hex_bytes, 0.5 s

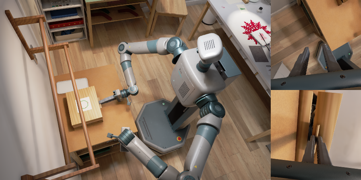R -82 1376 604, -90 30 -30, -29 -95 -9, 8. L 83 1227 290, 0 98 17, 1 -17 98, 39. Base. Camera 1448, 11 88 46, 99 -13 0

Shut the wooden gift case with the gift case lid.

7FF78E8177C5804804F36800800800800800800B1B800800800
